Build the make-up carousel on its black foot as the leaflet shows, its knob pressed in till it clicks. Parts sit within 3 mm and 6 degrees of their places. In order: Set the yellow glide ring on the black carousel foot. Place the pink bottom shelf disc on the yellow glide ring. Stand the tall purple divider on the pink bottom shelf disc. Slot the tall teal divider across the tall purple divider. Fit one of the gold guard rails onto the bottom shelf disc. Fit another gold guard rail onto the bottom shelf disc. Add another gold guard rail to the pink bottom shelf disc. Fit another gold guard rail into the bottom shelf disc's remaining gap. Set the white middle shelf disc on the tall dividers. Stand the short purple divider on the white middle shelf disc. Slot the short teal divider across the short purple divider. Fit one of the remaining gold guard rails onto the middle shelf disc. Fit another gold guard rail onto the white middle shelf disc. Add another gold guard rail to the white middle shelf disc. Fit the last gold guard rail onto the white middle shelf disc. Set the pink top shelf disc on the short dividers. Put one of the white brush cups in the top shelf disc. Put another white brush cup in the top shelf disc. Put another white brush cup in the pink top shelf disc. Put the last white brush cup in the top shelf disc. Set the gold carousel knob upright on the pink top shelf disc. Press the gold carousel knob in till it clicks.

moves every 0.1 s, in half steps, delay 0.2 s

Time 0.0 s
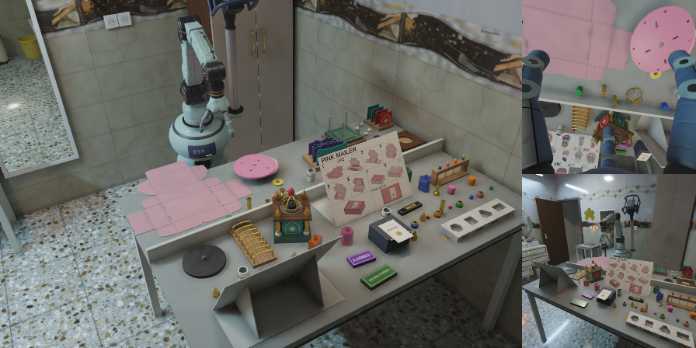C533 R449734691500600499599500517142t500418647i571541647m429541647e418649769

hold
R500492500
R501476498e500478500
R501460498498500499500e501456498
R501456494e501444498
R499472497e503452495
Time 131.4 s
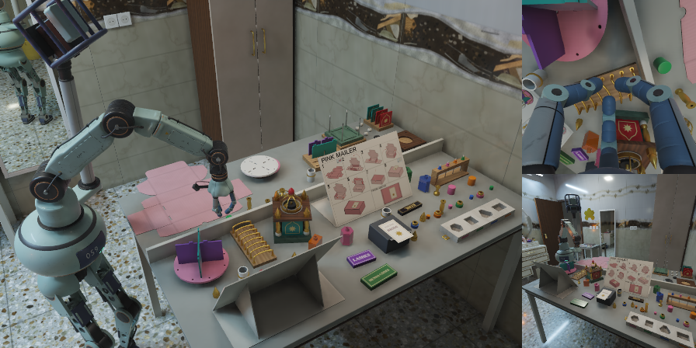C533 R456773596499600496537504593018t500482647i515508647m486508646e380671592

R542530532503440499500
R536528527503446499500
R530522524503456499500
R524518518503466499500
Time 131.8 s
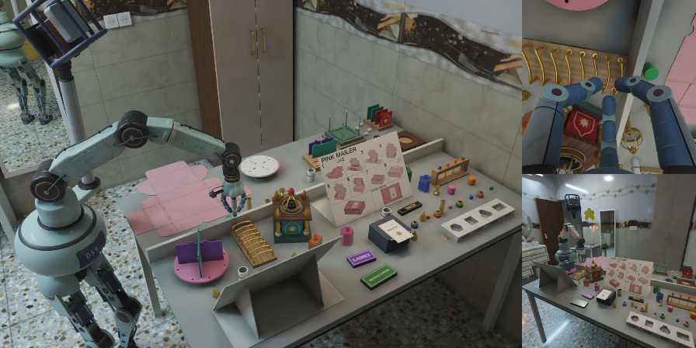C533 R466780604499600498486502599018t500482647i515508647m486508646e388683596

R517514514503476499500
R510506508501486498500
hold
hold
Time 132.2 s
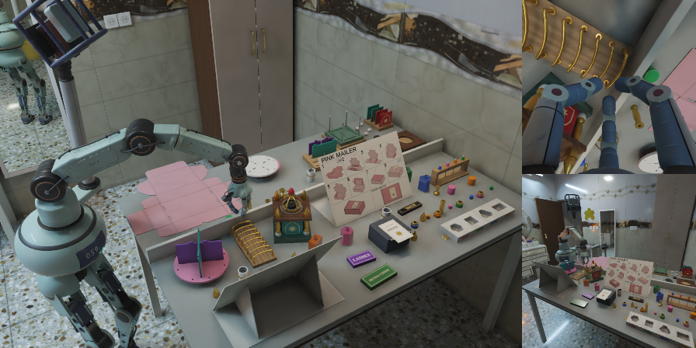C533 R472784609499600500459500591018t500482647i515508647m486508646e391692598

hold
R502520501
R502542501
R503556499501500498500
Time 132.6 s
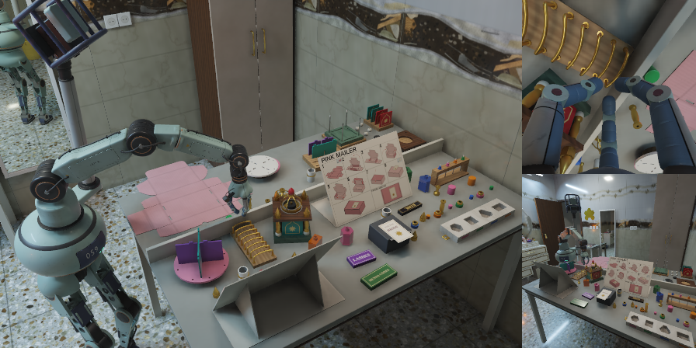C533 R472784609500600500457500590018t500482647i515508647m486508646e391692598

R503558499
R503552499
R501546498
R501534498
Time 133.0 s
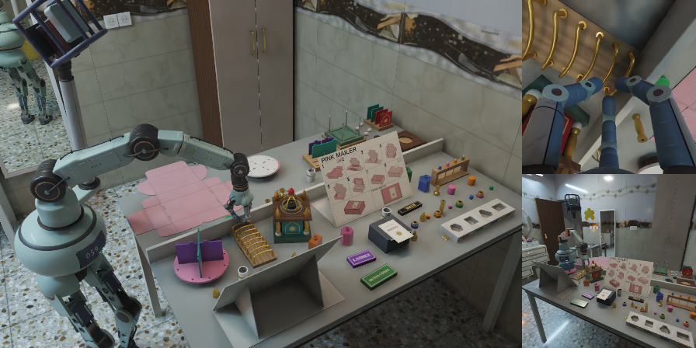C533 R473795609500600500457500590018t500482647i515508647m486508646e394698598

R500524500
R500514500
hold
hold
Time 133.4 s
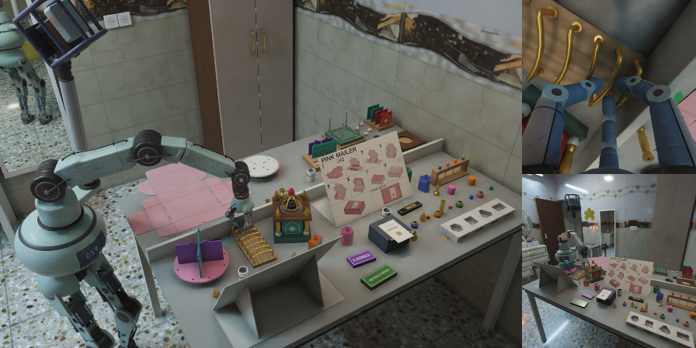C533 R473803609500600500457500590018t500482647i515508647m486508646e395703598

hold
Rt500506500i495497500m503498501
hold
Rt500506499i495497499m504498500
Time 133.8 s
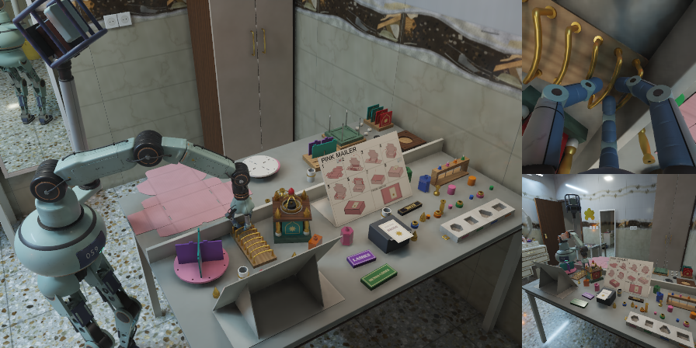C533 R473804609500600500457500590018t500483647i515508647m486508646e395703598

Rt500501499i498499499m505497499
Rt500503498i496498498m503498498
Rt500507497i493495496m506496496
Rt500510496i489493494m510494494
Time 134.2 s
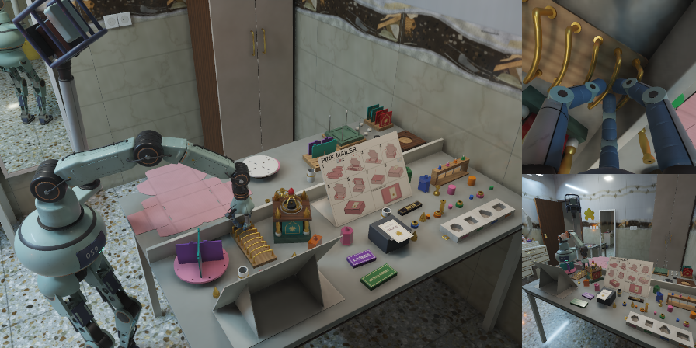C533 R473804609500600500457500590010t500487647i511506647m489507647e395703598

Rt500510496i490493494
hold
hold
R500472500
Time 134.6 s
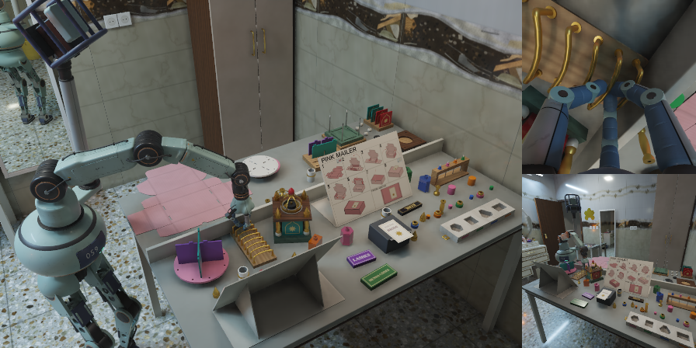C533 R473804609500600500457500590003t500489647i506506645m493506645e395703598

R500440500
R500410500500508500500
R498392499502520501500
R491392491502540501500
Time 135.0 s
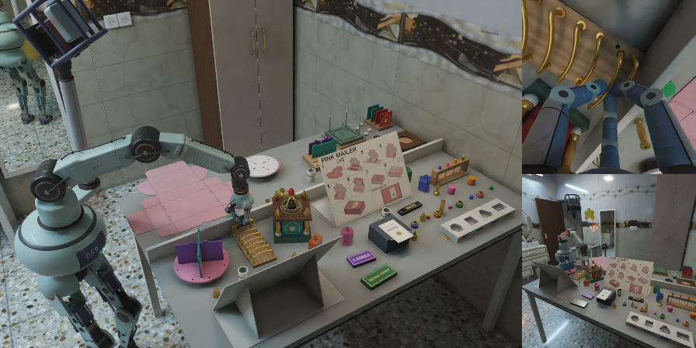C533 R473795609501600500458500591003t500489647i506505645m493506645e394699598

R484404480500560500500
R475430470500570500500
R468454464502576501500
R464468462503576502500
